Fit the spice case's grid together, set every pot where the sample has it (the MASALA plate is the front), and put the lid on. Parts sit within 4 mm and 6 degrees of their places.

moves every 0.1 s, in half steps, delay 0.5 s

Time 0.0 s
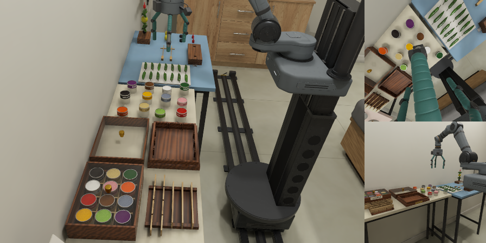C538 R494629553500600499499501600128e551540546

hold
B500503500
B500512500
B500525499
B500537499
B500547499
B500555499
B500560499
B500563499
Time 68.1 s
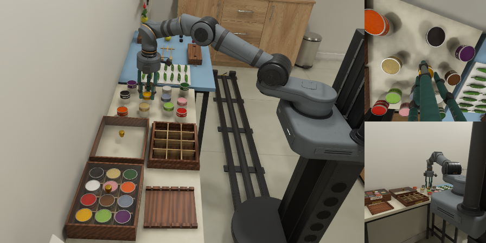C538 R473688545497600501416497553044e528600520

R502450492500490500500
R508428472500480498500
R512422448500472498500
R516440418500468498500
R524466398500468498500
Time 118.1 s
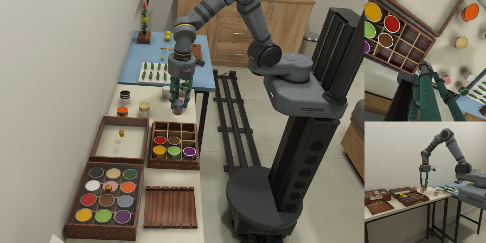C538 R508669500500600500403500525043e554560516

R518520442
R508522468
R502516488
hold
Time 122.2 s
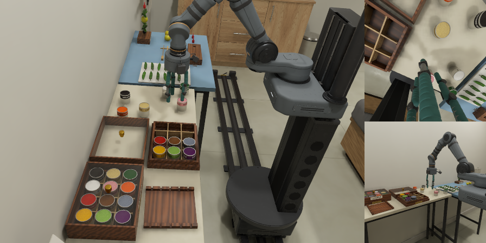C538 R503676530500600500403500525054e547562532

R488518544
R494514518
hold
hold
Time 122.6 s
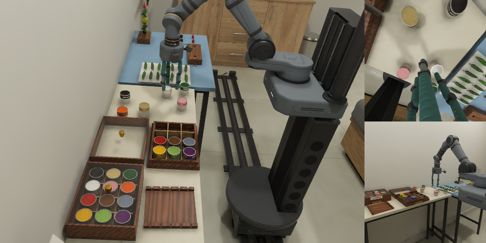C538 R497677553500600500403500525054e543565547

R500498500
hold
hold
hold
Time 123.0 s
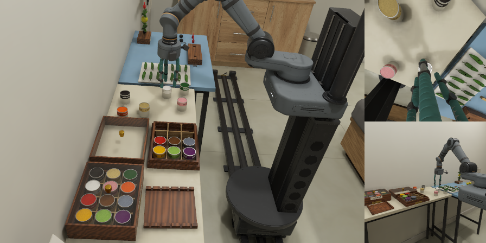C538 R495680562500600500403500525054e540568554

R498520500
R498538500
R498542500
R500532500
R502516500
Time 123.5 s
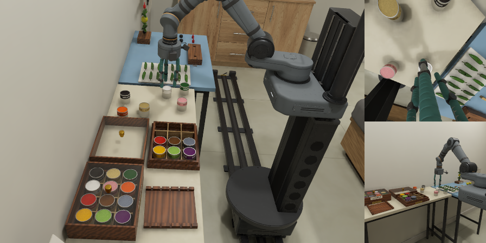C538 R495680562500600500403500525055e540568554

hold
hold
R500500500500500500486
hold
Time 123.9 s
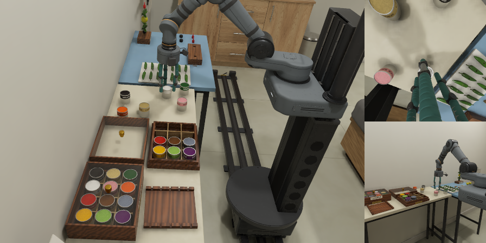C538 R494687562500600500403500525054e537571554

hold
hold
hold
hold
R500500500500500500496
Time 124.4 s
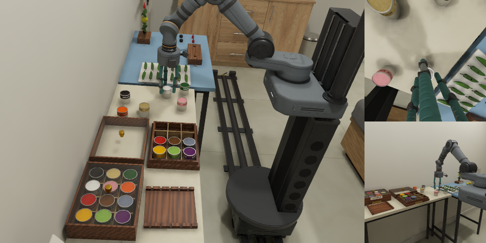C538 R495688562500600500403500525054e536572554

hold
hold
hold
hold
R500476498
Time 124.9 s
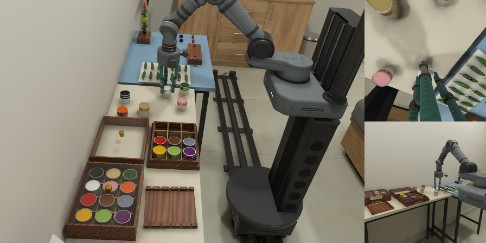C538 R495688562500600500403500525043e536572554

R500450492500504500500
R500428472500506500500
R500422446500508500500
R497440416500508500500
R497466396500508498500
R497486388500510498500
R495496388500510500500e500500424
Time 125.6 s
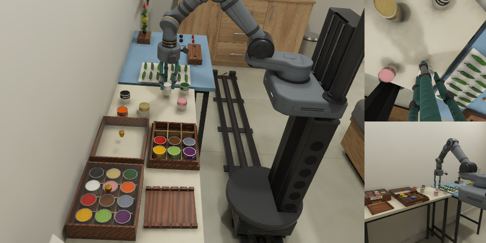C538 R495681561500600500404500527043e539570554

R497500386500508502500
R497500386500508502500
R497500388498508500500
R495500388498510500500
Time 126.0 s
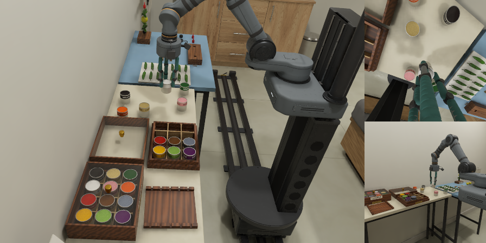C538 R494670542500600500406500533043e544564543

R495500386498510500500
R497500386500508502500
R497504392500508502500
R497508400498508500500
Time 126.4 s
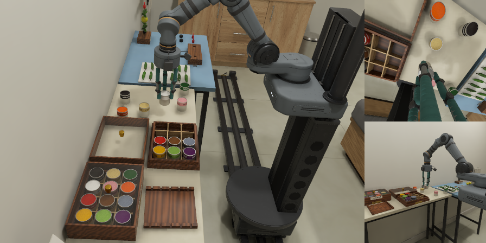C538 R493670517500600501408499539043e544565527

R498514426498506500500
R498518454
R498512480498502502500
hold
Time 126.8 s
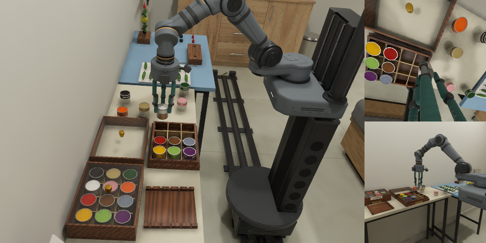C538 R492670492500600501411500546043e543569512

hold
hold
hold
R498518504500494498500
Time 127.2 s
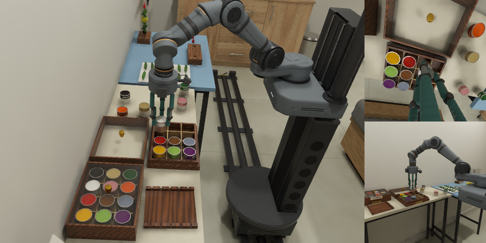C538 R492673478500600501413500549043e541575501

R498538506500492498500
R498550504500494500500
R500548500
R500540498
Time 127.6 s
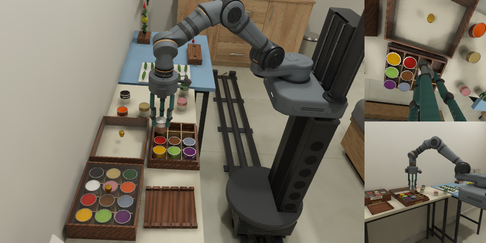C538 R492674478500600500413500550043e541575501

R500528500
R500514500
hold
hold
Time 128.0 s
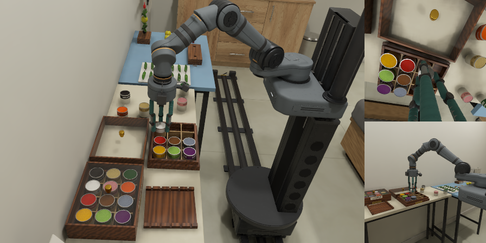C538 R492682479501600500411500546043e539578500

R500502500500500500511
hold
hold
hold
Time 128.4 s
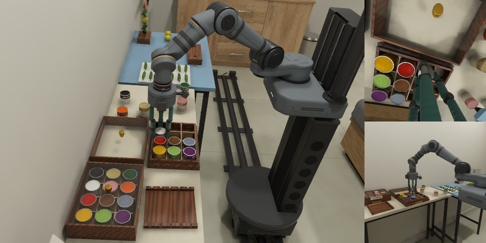C538 R492687478500600500411500546043e537581499

hold
hold
R500474500
R502450506
